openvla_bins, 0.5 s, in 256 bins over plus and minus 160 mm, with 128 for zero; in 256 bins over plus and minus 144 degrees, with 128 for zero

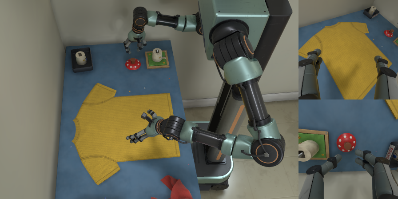R -81 -266 1654, -17 53 83, -95 13 -27, 32, tips 0 -25 145, 12 24 146, -12 24 146. L -37 110 1306, -55 3 83, 53 -76 38, 126, tips 0 75 145, 12 -74 147, -12 -74 147. Base. Camera 1321, 1 -57 -82

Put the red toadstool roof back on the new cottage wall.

122 148 156 128 119 103 72 128 128 128 128 128 128 128 128 128 128 128 128 128 128 128 255 128 128 128 128 128 128 128 128 128 128 128 128
